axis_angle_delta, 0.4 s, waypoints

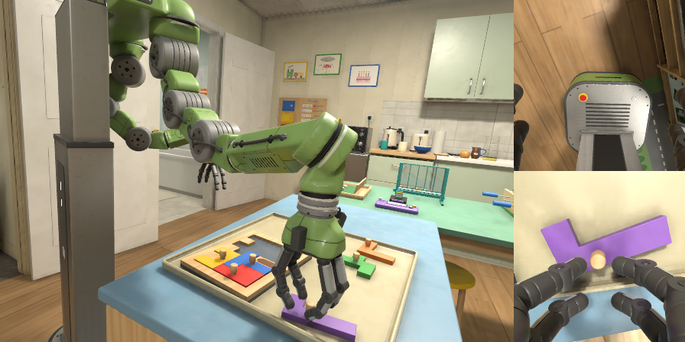R 58 -757 54, 0 0 -100, 12 -99 0, 20, tips 18 -18 147, 18 19 146, -18 18 146, -18 -18 146. L 384 51 47, 0 0 -100, 0 -100 0, 126, tips 18 74 147, 18 -74 147, -18 -74 147, -18 74 147. Base. Camera -288 -1004 331, 65 74 -17, 75 -65 7

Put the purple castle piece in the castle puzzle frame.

right position: -0.1 0.0 -1.4; gripper: 0.9; thumb: 0.0 0.4 0.0; index: 0.0 -0.7 0.0; middle: 0.0 -0.7 0.0; ring: 0.0 0.6 0.0
left position: 0.0 0.0 0.0; rotation: -0.84 -0.54 0.07 0.1
base: 0.0 0.0 0.0
